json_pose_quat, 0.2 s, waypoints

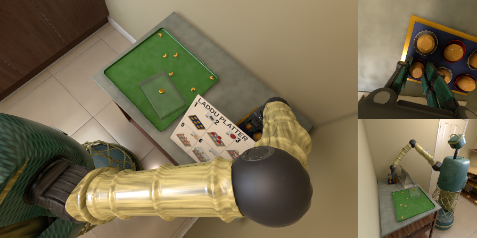R 601 -689 41, 1 0 -100, -46 -89 0, 33. Base. Camera 225 -447 930, 27 8 -96, 42 -91 4
{"arm": {"position": [0.601, -0.689, 0.041], "rotation": [0.002, -0.971, 0.238, -0.004], "gripper": 0.033}, "base": [0.000, 0.000, 0.000]}

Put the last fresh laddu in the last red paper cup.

{"arm": {"position": [0.600, -0.689, 0.036], "rotation": [0.002, -0.971, 0.238, -0.005], "gripper": 0.028}}
